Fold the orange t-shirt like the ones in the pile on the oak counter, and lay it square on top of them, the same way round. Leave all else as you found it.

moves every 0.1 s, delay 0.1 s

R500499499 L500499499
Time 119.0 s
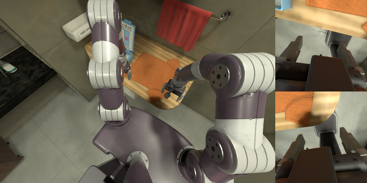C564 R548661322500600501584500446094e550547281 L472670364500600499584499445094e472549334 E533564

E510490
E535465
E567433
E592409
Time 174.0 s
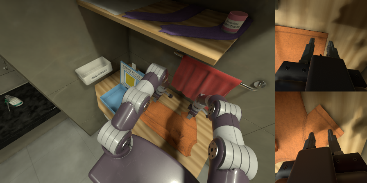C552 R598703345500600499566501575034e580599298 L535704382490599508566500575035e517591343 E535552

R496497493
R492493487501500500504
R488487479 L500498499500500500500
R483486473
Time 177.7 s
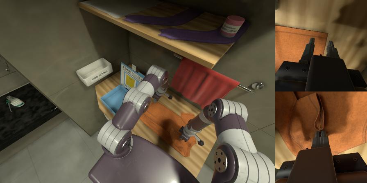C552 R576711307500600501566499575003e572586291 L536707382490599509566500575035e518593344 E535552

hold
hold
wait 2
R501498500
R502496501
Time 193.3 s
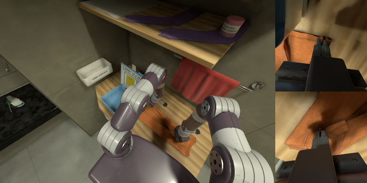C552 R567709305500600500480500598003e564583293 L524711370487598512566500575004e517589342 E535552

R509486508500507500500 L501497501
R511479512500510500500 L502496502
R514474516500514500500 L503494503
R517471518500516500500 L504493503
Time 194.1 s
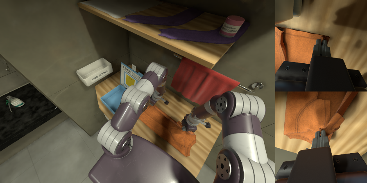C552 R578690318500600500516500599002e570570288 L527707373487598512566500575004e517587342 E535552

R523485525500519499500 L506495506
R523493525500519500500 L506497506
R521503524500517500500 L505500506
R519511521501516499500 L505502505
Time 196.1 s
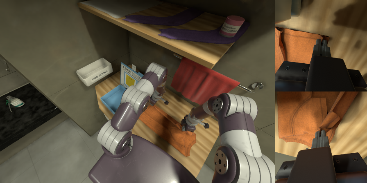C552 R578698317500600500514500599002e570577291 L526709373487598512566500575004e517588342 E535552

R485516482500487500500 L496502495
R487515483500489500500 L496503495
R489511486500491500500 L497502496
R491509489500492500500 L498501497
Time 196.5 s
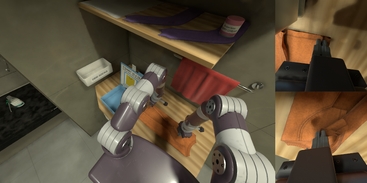C552 R572706310500600500494500600002e567581292 L525710371487598512566500575004e517589342 E535552

R493506491500495500500 L498500497
R495503493500497501500
hold
L500500499
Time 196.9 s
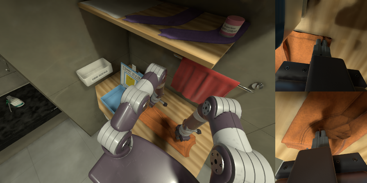C552 R569709307500600500486500599002e566583293 L524710370487598512566500575004e517589342 E535552

hold
hold
R498500497 L499499498
R496500495500500499510 L498498498500500500510
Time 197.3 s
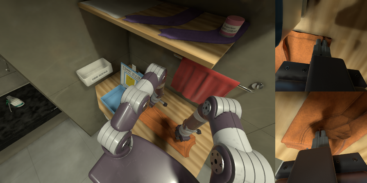C552 R568709306500600500485500599002e566583293 L524711370487598512566500575004e517589342 E535552

R496500494 L497498497500500500509
R497500494500500500512 L497498495500500500517
R497499492e499501495 L496499494
R497499490500500500504 L495499493500500500504
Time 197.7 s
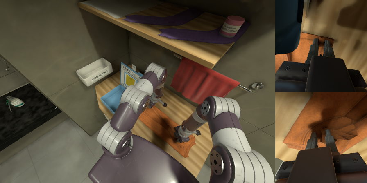C552 R567709305500600500485500599024e565583293 L523710369487598511566500575024e517588342 E535552

R495498489 L493498490
R492497490 L493497490
R491497490 L493496489
R492493491500500500504 L493493488500500500504
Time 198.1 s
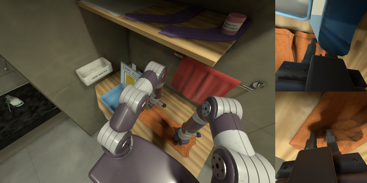C552 R565707301500600500485500599028e563580291 L521708366487598511566500575028e515585341 E535552

R494489493 L493489486
R496485496500499500503 L493485484500500500503
R499482500 L494482482
R504480503500500500500 L493481479
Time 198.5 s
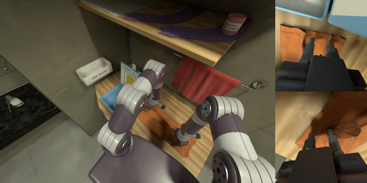C552 R562702298500600500485500599035e561576289 L518704361487598512566500575035e514580337 E535552

R508480508 L492482476
R511481512 L492483475
R513484514 L493486475
R513488513 L494490475
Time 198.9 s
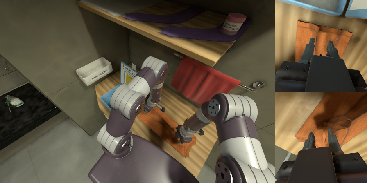C552 R565694302500600500485500599035e562569286 L515696352487598512566499575035e512571331 E535552

R511492511 L496494479
R508495509 L497496484
R504497505 L498498491
hold
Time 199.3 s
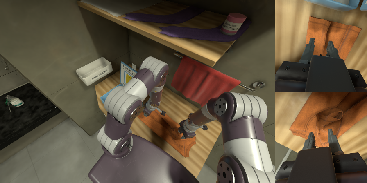C552 R570690307500600500485500599035e565567285 L513693344487598512567500575035e510568324 E535552

hold
hold
R498501498500497500500
R497503498500493500500
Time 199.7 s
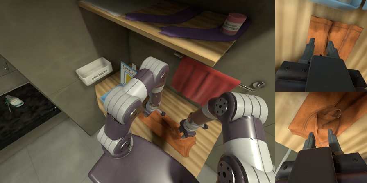C552 R570690308500600500485500599035e565567285 L513693343487598512566500575035e510568324 E535552

R495506498500489500500
R494507498501486500500
R494508499501485500500
R494508498500485500503
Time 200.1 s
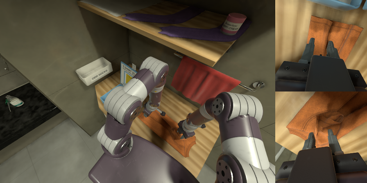C552 R568693307500600500470500595035e564569286 L513693343487598512566500575035e510568324 E535552

R493508498500485500500
R493507498500484500500
R494507498500484500500
R494508498500485500500
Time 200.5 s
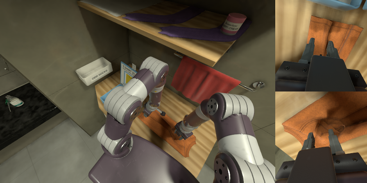C552 R566696307500600500449500586038e562572288 L513693343487598512566500575035e510568324 E535552

R494508498501485500500
R494507498501485501500
R495506498500488501500
R496504498500491500500
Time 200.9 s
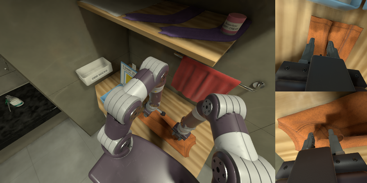C552 R563700306500600500431500572038e561575290 L513693343487598512566500575035e510568324 E535552

R498502499
R499500499
hold
hold
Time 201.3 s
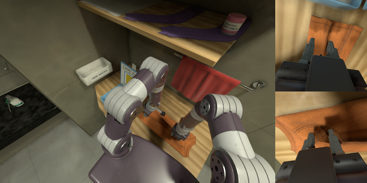C552 R562701306500600500425500566038e560576291 L513693343487598512566500575035e510568324 E535552

R500502499
R500504499
R501507498
R501509498
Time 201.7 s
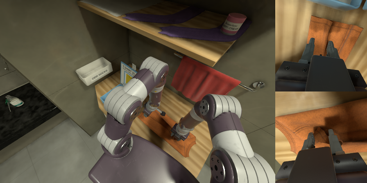C552 R562703306500600500425500566038e560577291 L513693343487598512566500575035e510568324 E535552

R501511498
R501510498500500500497
R501508498
R500505498
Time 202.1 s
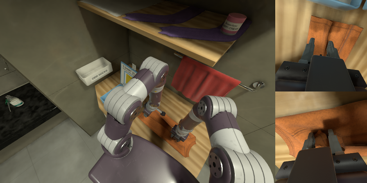C552 R563707306500600500425500566035e561581293 L513693343487598512566500575035e510568324 E535552

R500503498
R500500499
hold
R500499499501500500493
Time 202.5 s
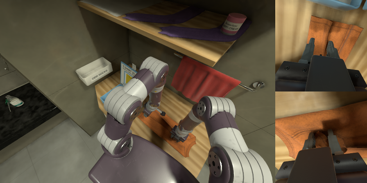C552 R563709306500600500425500566035e561583293 L513693343487598512566500575035e511568324 E535552

hold
R500500500500500500500
hold
R500499499
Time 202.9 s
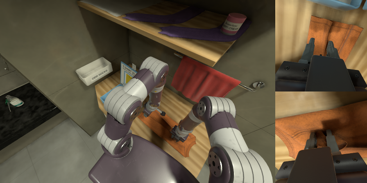C552 R563709306500600500425500566028e561583293 L513693343487598512566500575035e510568324 E535552

hold
R500499499500500500493
hold
hold
hold
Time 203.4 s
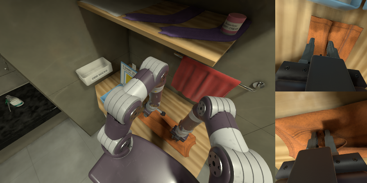C552 R563709306500600500425500566021e561583293 L513693343487598512566500575035e510568324 E535552

R499500499500500500492
hold
hold
hold
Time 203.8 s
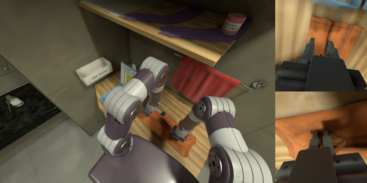C552 R563709306500600500425500566013e561583293 L513693343487598512566500575035e510568324 E535552

R500499499501500500495
hold
hold
hold
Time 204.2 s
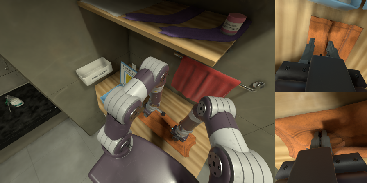C552 R563709306500600500425500566008e561583293 L513693343487598512566500575035e510568324 E535552

R500500499500500500495
hold
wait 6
R500497499
R499495498
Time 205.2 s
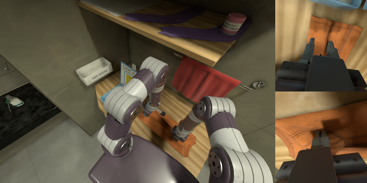C552 R563709306500600500425500566004e561583293 L513693343487598512566500575035e510568324 E535552

R498494496
R498494494
R498495494
R498497493
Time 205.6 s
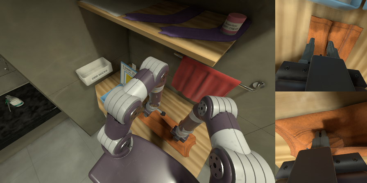C552 R562706304500600501425500566003e561581292 L513693343487598512566500575035e510568324 E535552

R498499492
R498500492
R497500492
R497501492
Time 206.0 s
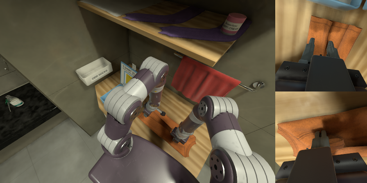C552 R561706302500600500425500566003e560580291 L513693343487598512566500575035e510568324 E535552

R498501492
R498501494
hold
R500500498
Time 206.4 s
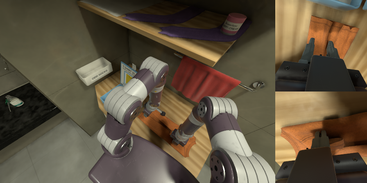C552 R560707299500600500425500566003e560580291 L513693343487598512566500575035e511568324 E535552

hold
hold
hold
R500500500
R500501500500500500512
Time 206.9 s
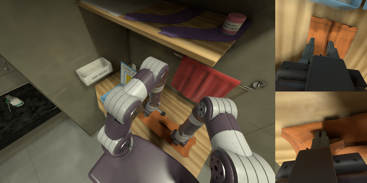C552 R560707299500600500425500566003e560580291 L513693343487598512566500575035e510568324 E535552

hold
hold
hold
R500499499500500500514
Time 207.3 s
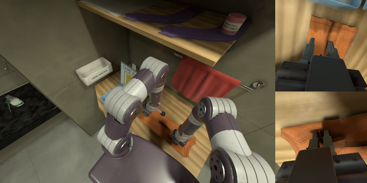C552 R561707299500600500425500566015e560581291 L513693343487598512566500575035e510568324 E535552

hold
R500497499500500500508
R500493500
R499489501
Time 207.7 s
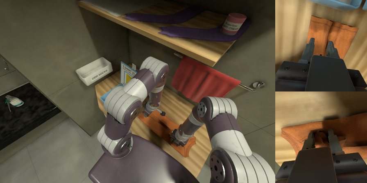C552 R561707299500600500425500566037e560580291 L513693343487598512566500575035e510568324 E535552

R499485503
R498482506
R496481514
R494481522
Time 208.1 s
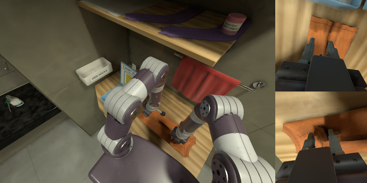C552 R560700301500600500425500566037e559575289 L513693343487598512566500575035e510568324 E535552

R492483526
R492485526
R493490527
R493494528500500500497
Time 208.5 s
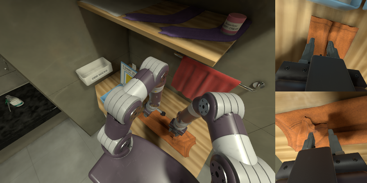C552 R557693313500600500425500566037e556571288 L513693343487598512566500575035e511568324 E535552

R493497528500500500497
R494498529
R494498530
R494498530
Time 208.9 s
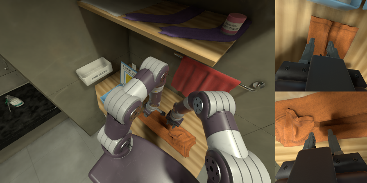C552 R554692326500600499425501566034e553573292 L513693343487598512566500575035e511568324 E535552

R494498532 L500499498500500500500
R494499532
R495499531
R496499529
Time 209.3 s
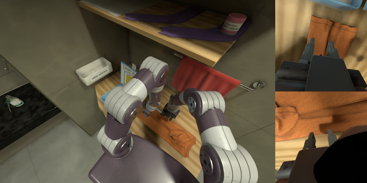C552 R552691339500600500425500566034e552579296 L513693343487599511566500575035e510568324 E535552

R498499518
hold
hold
R500499498
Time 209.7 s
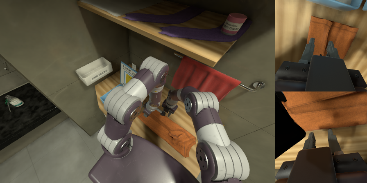C552 R551691346500600499425500566034e551583298 L513693343487598512566500575035e510568324 E535552

hold
L500499499500501500500
L501499501500504500500
L501500503501508499500
L501500504501513499500
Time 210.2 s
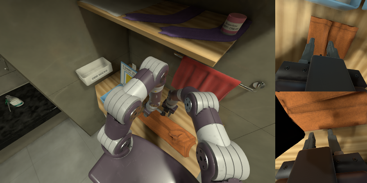C552 R551691346500600500425500566034e551583299 L513692343487598512568500573035e510568324 E535552

Re500501499 L502499506501517499500e498499505
L503499506500521499500e498499506
L504500505500524499500e496500504
L504500504499526499500e495501504
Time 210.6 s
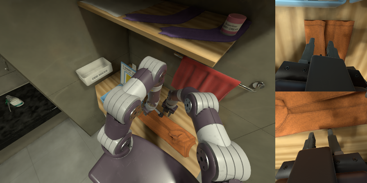C552 R551692346500600500425500566034e551584298 L514693346492599515584498554035e509568325 E535552

L503499501499529499500e494499505
L502500498498531499500
L500500496497531500500
L497500494497531501500
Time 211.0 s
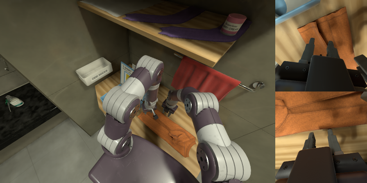C552 R551692346500600500425500566034e551584298 L515694347501599514599497515035e506568327 E535552

L495500493496531501500
L493500492496529502500
L490500492497527503500
L490501492497524503500e496501505
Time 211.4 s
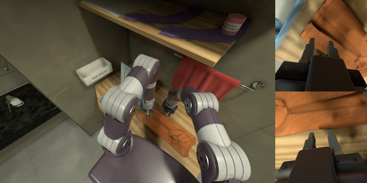C552 R551692346500600500425500566034e551584298 L514694345504600507595498470035e504568329 E535552

L490501494497521503500e496501504
L490500495498518503500e496501504
L491499495498514503500e498500503
L494500496499509502500
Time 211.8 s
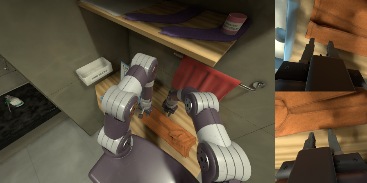C552 R551691346500600500425500566034e551583298 L510694343502600502581499441035e502567330 E535552

L497500498499505501500
L499499499
hold
hold
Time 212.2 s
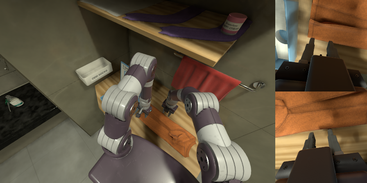C552 R551691346500600500425500566034e551583298 L508694342500600499575500434035e501567331 E535552

hold
hold
hold
L501499498
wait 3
R501499499 L501499499
R502499499 L502499500 B500500502
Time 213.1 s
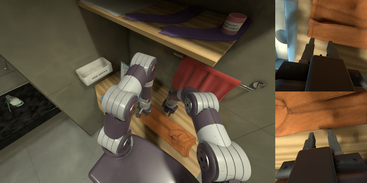C552 R551691346500600500425500566034e551583298 L508694342500600500575500434035e502567331 E535552

R503499498500501500500 L503499500501501500500 B500499504
R503499498 L503499499 B500498506
R504499497500502500500 L504499499500502500500 B499498507
R506499497 L505499500500502500500 B499498509
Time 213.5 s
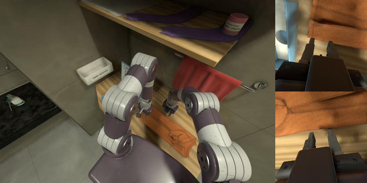C552 R552691346500600500426500567034e552583298 L509694343500600500575500433035e502567330 E535552

R506499497501502500500 L506499500500502500500 B499498510
R507499497501503500500 L507499500500503500500 B500497512
R508499496500503500500 L508499501500503500500 B500497514
R509499496500503500500 L509499501500503500500 B499496515
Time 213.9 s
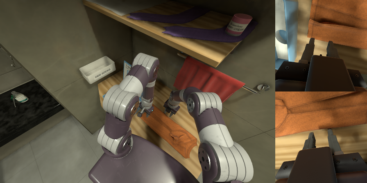C552 R554691345500600500428500569034e554583298 L512694343500600500572500431035e504568330 E535552

R510499495500503500500 L510499501500503500500 B499496516
R510499494500503500500 L510498500500504500500 B499496518
R510499495500504500500 L511499500500504500500 B499496519
R511499495500504500500 L511499501500504500500 B499495520
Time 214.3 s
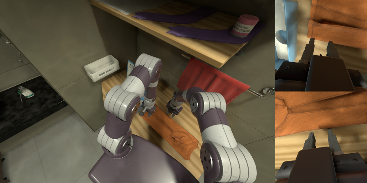C552 R558691344500600500431500573034e556582297 L515694344500600500569500427035e506568330 E535552

R512499494500504500500 L512499501501504500500 B499495521
R513499494500505500500 L513499501501504500500 B499495522
R513499494500505500500 L514499500500505500500 B499495523
R512499493500505500500 L513499500500505500500 B499494523
